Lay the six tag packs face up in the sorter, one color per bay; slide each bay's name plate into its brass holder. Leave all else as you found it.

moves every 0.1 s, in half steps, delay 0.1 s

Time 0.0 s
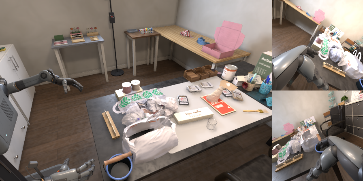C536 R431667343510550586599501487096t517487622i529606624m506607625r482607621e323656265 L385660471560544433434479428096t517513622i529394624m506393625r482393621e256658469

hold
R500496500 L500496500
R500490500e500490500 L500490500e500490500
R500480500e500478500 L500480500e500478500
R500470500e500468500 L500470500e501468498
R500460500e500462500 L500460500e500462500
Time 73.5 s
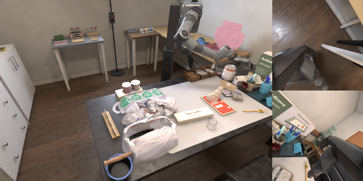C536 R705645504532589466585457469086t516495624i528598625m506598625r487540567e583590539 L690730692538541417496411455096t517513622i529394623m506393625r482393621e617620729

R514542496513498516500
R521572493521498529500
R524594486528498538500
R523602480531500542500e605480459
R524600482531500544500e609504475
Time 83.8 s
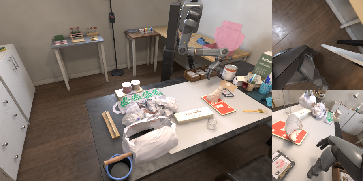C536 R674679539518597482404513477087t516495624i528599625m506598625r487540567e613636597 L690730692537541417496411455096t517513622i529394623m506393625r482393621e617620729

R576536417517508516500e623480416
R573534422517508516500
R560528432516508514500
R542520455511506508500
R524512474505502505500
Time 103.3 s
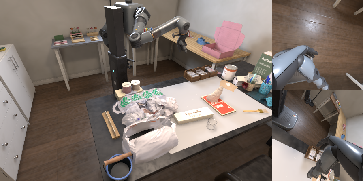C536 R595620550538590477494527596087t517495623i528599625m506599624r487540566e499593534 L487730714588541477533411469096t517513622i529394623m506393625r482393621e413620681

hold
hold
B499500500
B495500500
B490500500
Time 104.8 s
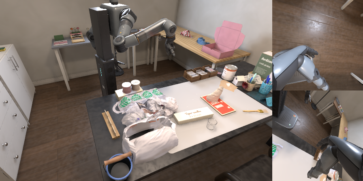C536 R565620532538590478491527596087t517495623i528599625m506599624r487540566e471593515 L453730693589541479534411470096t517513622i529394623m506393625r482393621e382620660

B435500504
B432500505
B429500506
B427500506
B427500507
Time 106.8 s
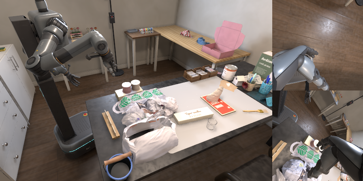C536 R459619461540590481484527595087t517495623i528599625m506599624r487540566e366593437 L335730613590541486536411472096t517513622i529394623m506393625r482393621e266620574

B477500502
B483500502
B489500501
hold
hold
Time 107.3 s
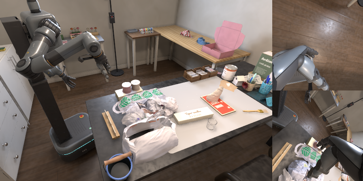C536 R452619456540590481483527595087t517495623i528599625m506599624r487540566e358593430 L327730607590540487536411472096t517513622i529394623m506393625r482393621e257620566

hold
hold
hold
hold
R500502500 L500502500
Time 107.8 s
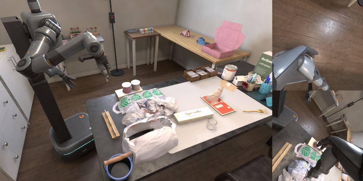C536 R452620456540590481483527595087t517495623i528599625m506599624r487540566e358593430 L327730607590541487536411473096t517513622i529394623m506393625r482393621e257620566

R501510502e500510500 L500510500e500510500
R501524501e500524500 L501524501e500524500
R500536500e500536500 L500536500e500536500
R499544499e499542501 L500544500e504544499
R499552499e497544503 L499552499e507548499
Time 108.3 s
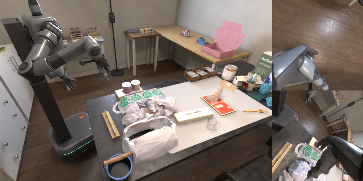C536 R453626456540590481483527595087t517495623i528599625m506599624r487540566e358598430 L327736608590541487536411472096t517513622i529394623m506393625r482393621e257624566

R500548500e499544501 L500548500e504546499
R500544500e500542500 L500544500e501544499
R499542501e500542500 L500542500e499542501
R499542501e500542500 L500542500e499542501
R500540500e500542500 L500542500e499542501
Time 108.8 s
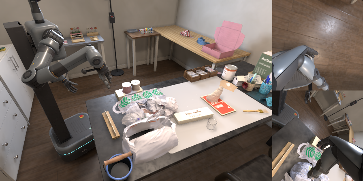C536 R452639456540590481483527595087t517495623i528599625m506599624r487540566e357610430 L327749607590541487536411473096t517513622i529394623m506393625r482393621e258637566

R500540500e501542499 L500540500e499540501
R500542500e500542500 L500542500e500542500
R500542500e500544500 L500542500e500542500
R500540500e500542500 L500540500e499540499
R500540500e500542500 L500540500e500540500
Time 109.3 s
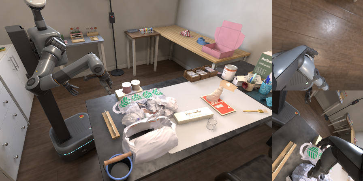C536 R452650456540590481483527595087t517495623i528599625m506599624r487540566e357621430 L327761608590541487536411472096t517513622i529394623m506393625r482393621e258648566

R500538500e501540499 L500540500e499540501
R500532500e503538497 L500532500e492536499
R500520500e503528497 L499518501e489524499
Le494510500
L500502500
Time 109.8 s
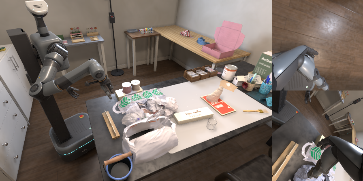C536 R452658456540590481483527595087t517495623i528599625m506599624r487540566e358632430 L327768608590541487536411473096t517513622i529394623m506393625r482393621e257658566

hold
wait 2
L500500500
Rt500499500i500501500m500490500
Rt500496500i500503500m500471491
Rt500494499i500505499m500452471
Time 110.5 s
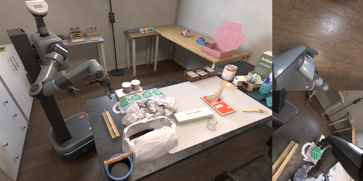C536 R452658456540590481483527595087t517494623i528599625m506597624r487540566e358632430 L327769608590541487536411473096t517513622i529394623m506393625r482393621e257658566

Rt500494499i500505499m500457457
hold
hold
Rm500498493
Rm500499494
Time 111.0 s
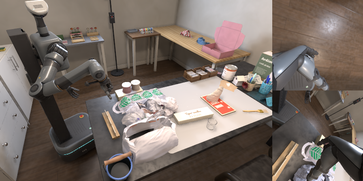C536 R452658456540590481483527595071t517488622i529605624m506545581r487540566e358632430 L327769608590541487536411472096t517513622i529394623m506393625r482393621e257658566

Rt500505501i499496501
R504504486501500504500t500511501i499491501
R509510465502500509500t500510501
R521522436505498514500i499494500
R527532410506498522500t500504501
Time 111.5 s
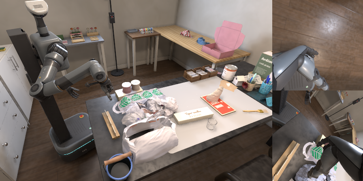C536 R453659453537591482483526595057t517497623i528597625m506544575r487540566e359631429 L327769608590541487536411473096t517513622i529394623m506393625r482393621e257658566

R529536397507498526500t500501500i500497500
R529538394507498526500
R525546398511496525500i500499500
R517556405514494525500e585460500
R508566421516492521500e583458504
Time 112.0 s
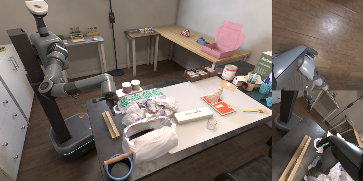C536 R460670427517598491475513596053t517499623i528593625m506544575r487540566e377626427 L327769608590541487536411472096t517513622i529394623m506393625r482393621e257658566

R503572436516492515500e582474518
R498562462511496509500e561496521
R500542484
R497524497
hold
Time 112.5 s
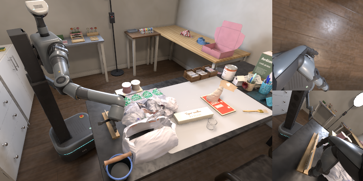C536 R461686414504600504469498595053t517499623i528593625m506544575r487540566e395621431 L327769607590541487536411472096t517513622i529394623m506393625r482393621e257658566

hold
hold
R506512492
R509522486497500500500
R508524491
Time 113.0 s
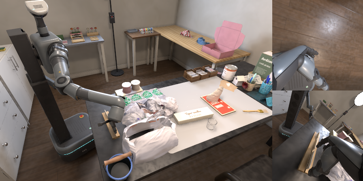C536 R461688413504600503469498595053t517499623i528593625m506544575r487540566e397622432 L327769608590541487536411472096t517513622i529394623m506393625r482393621e257658566

R504520496
R501514499
R499508499
R502504493
R505502488
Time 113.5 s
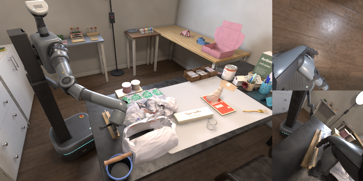C536 R462693412504600502469499595053t517499623i528593625m506544575r487540566e400624434 L327769608590541487536411472096t517513622i529394623m506393625r482393621e257658566

R503502495
R498504504
R497510505
R499516501
R500512500
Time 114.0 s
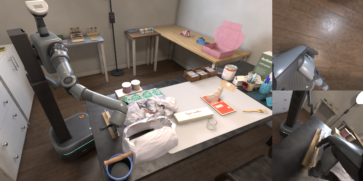C536 R462694411504600502469500595053t517499623i528593625m506544575r487540566e402624435 L327769608590541487536411472096t517513622i529394623m506393625r482393621e257658566

hold
hold
hold
hold
hold
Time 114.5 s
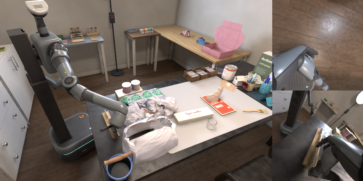C536 R462696411504600502469499595053t517499623i528593625m506544575r487540566e403625436 L327769608590541487536411472096t517513622i529394623m506393625r482393621e257658566

hold
hold
hold
hold
hold
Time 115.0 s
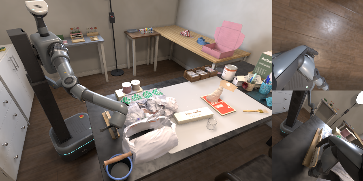C536 R462696411504600502469499595053t517499623i528593625m506544575r487540566e403625436 L327769608590541487536411472096t517513622i529394623m506393625r482393621e257658566

hold
hold
hold
hold
Rt500502500i500498500
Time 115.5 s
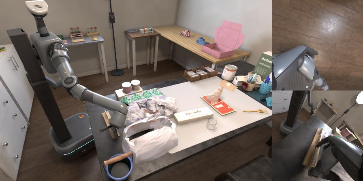C536 R462696411504600502469499595053t517499623i528593625m506544575r487540566e403625436 L327769608590541487536411472096t517513622i529394623m506393625r482393621e257658566

R499500501t500506500i499494500
Rt500506500
R499500501t500506500i499494500
Rt500505500i500496500m500500499r500500499
Rt500503500m500501500r500500501
Rt500504500i500496500m500500499r500500499
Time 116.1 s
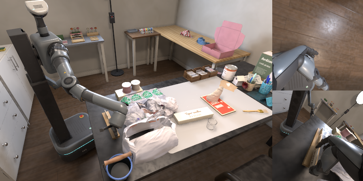C536 R462696411504600502469500595043t517506623i527587625m506544575r487540566e402625436 L327769608590541487536411472096t517513622i529394623m506393625r482393621e257658566

Rm500500498r500501498
R500498500i500496500m500500497r500500497
R500492500m500500497r500500497
R500486500
R499472501
R499456501
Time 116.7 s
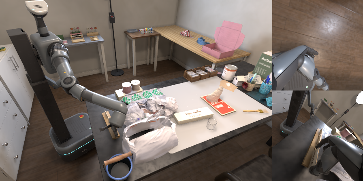C536 R462695411504600502469500595043t516506623i527586625m506544571r487540563e402624435 L327769608590541487536411472096t517513622i529394623m506393625r482393621e257658566

R500426500
R501400501e479438473
R502388506501502499500e479430473
R508390515502506496500e476444479
R518404529503516492500
